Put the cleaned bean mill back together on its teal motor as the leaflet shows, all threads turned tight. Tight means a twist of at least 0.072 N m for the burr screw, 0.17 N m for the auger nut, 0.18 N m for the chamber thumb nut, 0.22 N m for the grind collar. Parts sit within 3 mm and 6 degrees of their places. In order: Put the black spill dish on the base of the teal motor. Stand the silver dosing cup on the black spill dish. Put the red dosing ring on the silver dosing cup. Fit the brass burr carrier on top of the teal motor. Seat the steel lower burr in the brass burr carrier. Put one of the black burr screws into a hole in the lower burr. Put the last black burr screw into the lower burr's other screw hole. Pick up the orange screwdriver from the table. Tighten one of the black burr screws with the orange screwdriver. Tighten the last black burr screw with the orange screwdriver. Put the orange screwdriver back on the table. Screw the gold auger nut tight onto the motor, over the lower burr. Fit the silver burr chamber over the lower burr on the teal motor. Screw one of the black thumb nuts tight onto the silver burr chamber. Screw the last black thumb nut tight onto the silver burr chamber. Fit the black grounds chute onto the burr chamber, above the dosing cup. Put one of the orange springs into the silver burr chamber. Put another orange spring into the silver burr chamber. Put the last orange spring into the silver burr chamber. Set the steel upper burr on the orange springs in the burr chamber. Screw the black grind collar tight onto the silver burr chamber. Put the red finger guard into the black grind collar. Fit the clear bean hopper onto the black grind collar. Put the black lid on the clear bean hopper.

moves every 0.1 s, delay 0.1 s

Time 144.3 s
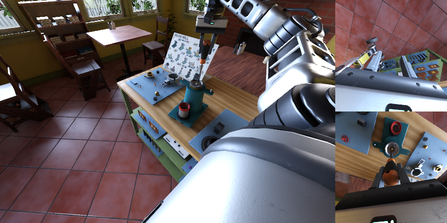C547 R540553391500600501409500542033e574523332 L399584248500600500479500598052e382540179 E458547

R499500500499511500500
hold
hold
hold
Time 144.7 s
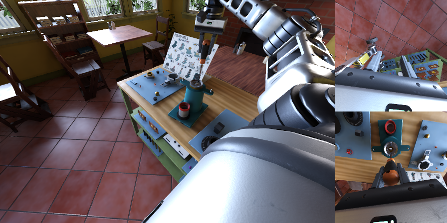C547 R539553391501600501411500546033e574523332 L399584248500600500479500598052e382540179 E458547

hold
R500501500499523500500
R500501500499543500500
R500501500500531501500
R500501500500511501500
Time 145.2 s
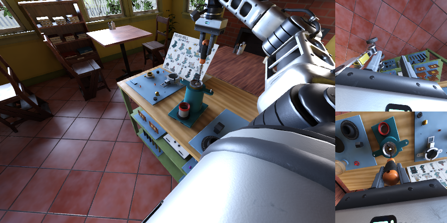C547 R540553391500600501437500578033e574523332 L399585248500600500479500598052e382540179 E458547

hold
hold
R499501500499523500500
R500501500500542500500
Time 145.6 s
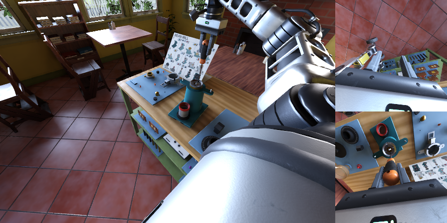C547 R539553391501600500449500586033e573523332 L399585248500600500479500598052e382540179 E458547

R500501500500531501500
hold
hold
R499500500500500500500
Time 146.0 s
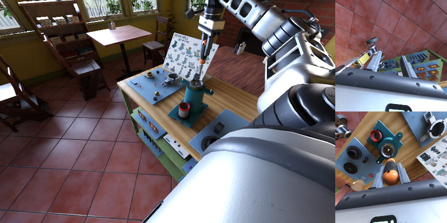C547 R540554391500600500474500597033e573523332 L399585248500600500479500598052e382540179 E458547

hold
hold
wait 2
R500500500500523501500
R500501501500543501500
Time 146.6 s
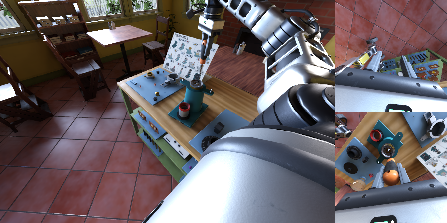C547 R539554391501600500479500598033e573523332 L399584248500600500479500598052e382540179 E458547

R500501501500532500500
R500501500500511500500
R500501500
hold
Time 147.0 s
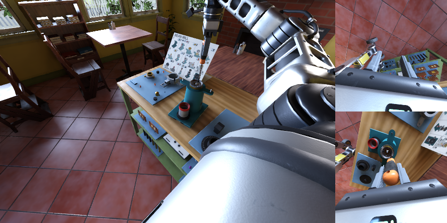C547 R540554391501600500516500599033e573523332 L399585248500600500479500598052e382540179 E458547

R500501501500501501500
R500501501500508501500
R499501500500514500500
R499501500500510500500
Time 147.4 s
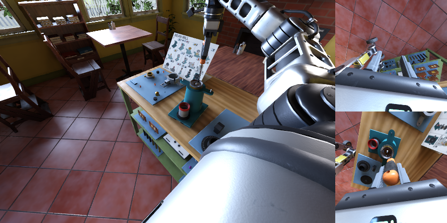C547 R540554391501600499524500597033e573523332 L399585248500600500479500598052e382540179 E458547

hold
hold
R499497501
R499494501501497501500e500495500
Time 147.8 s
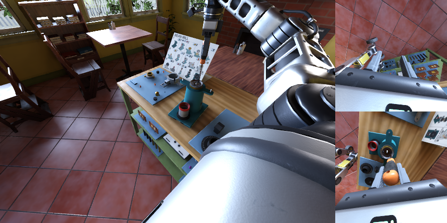C547 R540554391501600499529500596033e573523333 L399585248500600500479500598052e382540179 E458547

R499493500501476501500e502494498
R499495500501454501500
R500499499501444500500
R500501500500442500500
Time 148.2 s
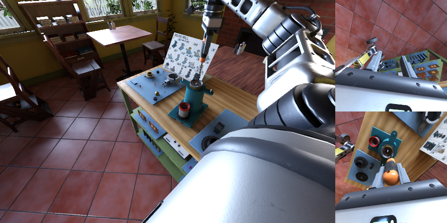C547 R539552391500600500472500596033e573522332 L399584248500600500479500598052e382540179 E458547

R500500500500442500500
R500500499500442500500
R500500499500442500500
R501500499500442500500
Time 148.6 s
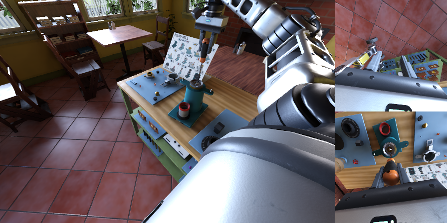C547 R539552391500600500408500540033e573522332 L399584248500600500479500598052e382540179 E458547

R501500500500442500500
R501500500500442500500
R500500500500442500500
R500500499500441500500
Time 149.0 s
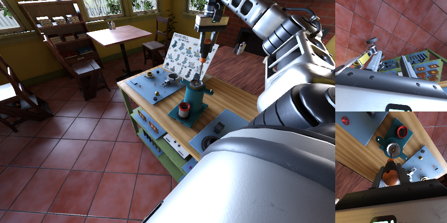C547 R540552391500600500406500465033e573522332 L399584248500600500479500598052e382540179 E458547

R501500499500441500500e502497498
R501499500500442500500
R501499501500442500500
R500500501500442500500
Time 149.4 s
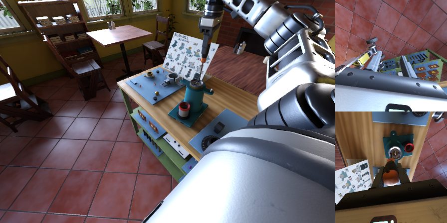C547 R540552391500600500478500402033e574521332 L399584248500600500479500598052e382539179 E458547

R500500500500442500500
R500500500500442500500
R500500500500442500500
R500500501500441500500
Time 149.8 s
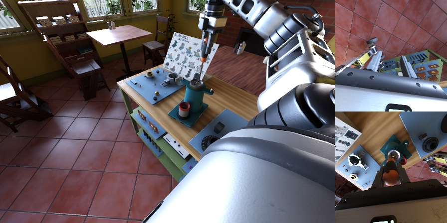C547 R540552391500600500552500415033e574522332 L399584248500600500479500598052e382539179 E458547

R500500501500441500500
R500500501499446500500
R500503500500466500500
R500506500500492500500
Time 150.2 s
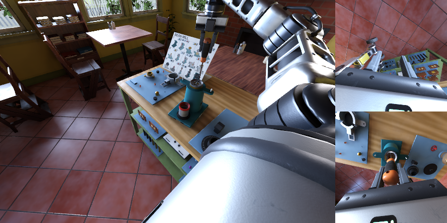C547 R540552391500600500598500479033e573522332 L399584248500600500479500598052e382539179 E458547

R500504500500522500500e502498499
R500502500500542499500e502497498
R500502500501532500500
R501502501501513500500
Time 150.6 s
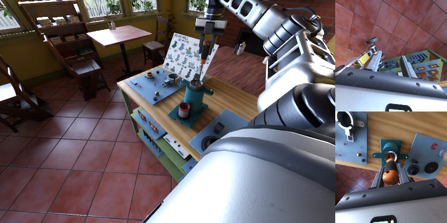C547 R540554391500600499584500446033e574522332 L399585248500600500479500598052e382540179 E458547

hold
hold
R500502501501524500500
R500502501501544500500
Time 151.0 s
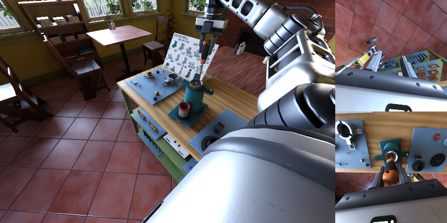C547 R540554391500600499575500434033e574522332 L399584248500600500479500598052e382540179 E458547

R500502501501533500500
hold
R501502501
hold
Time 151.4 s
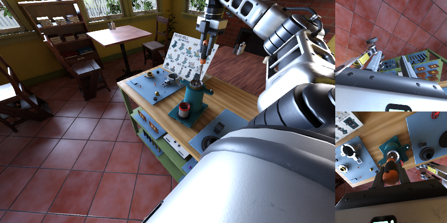C547 R540554391500600500554500416033e574522332 L399584248500600500479500598052e382540179 E458547

R501501501500501500500
R501501501500494500500
R500501501501488500500
R500501501501490500500
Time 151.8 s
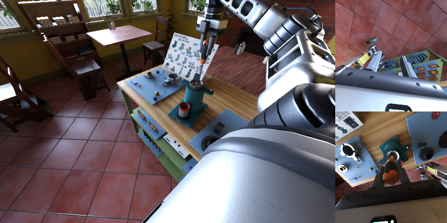C547 R540553391500600500561500421033e574522332 L399584248500600500479500598052e382540179 E458547

hold
hold
R500495501
R500490500501498500500
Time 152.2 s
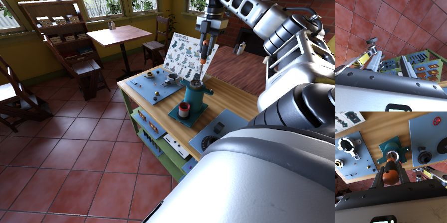C547 R540553391500600499564500423033e574522332 L399584248500600500479500598052e382540179 E458547

R497486496501490500500
R494486492500479500500
R491491490500466500500
R490497489500456500500
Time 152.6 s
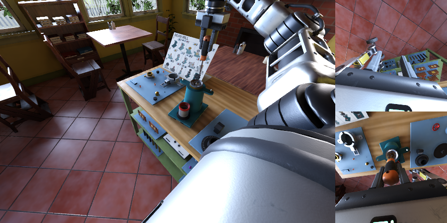C547 R538548389500600500580500439033e574521332 L399584248500600500479500598052e382540179 E458547

R490501487500452499500
R490502487500455500500
R493502492499473500500
R498501497499491500500
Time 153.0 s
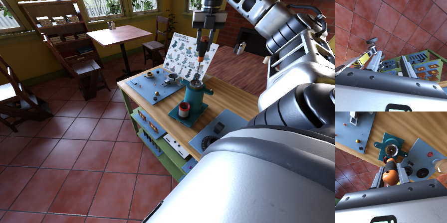C547 R534548383500600501600500501033e575522331 L399584248500600500479500598052e382540179 E458547

hold
hold
hold
hold
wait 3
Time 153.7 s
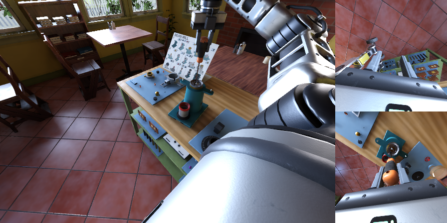C547 R534549383500600500600500504033e575522331 L399584248500600500479500598052e382540179 E458547

R500505501
R500511501
R501512501
R500509501
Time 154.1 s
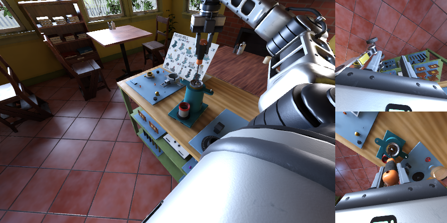C547 R534552384500600500600500504033e576523331 L399584248500600500479500598052e382540179 E458547

R500505500
hold
hold
R500498501
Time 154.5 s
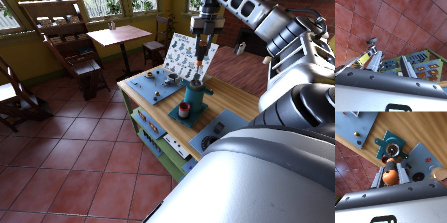C547 R534552384500600500600500504033e576523331 L399584248500600500479500598052e382540179 E458547

R500492500
R500491500
hold
hold
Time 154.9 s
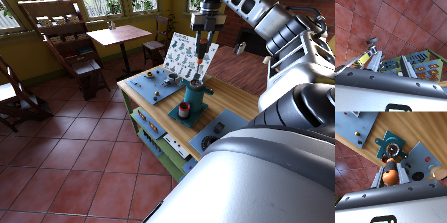C547 R534550384500600500600500504033e575522331 L399584248500600500479500598052e382540179 E458547

hold
R500503500
R500507499
R500509499
R500508500
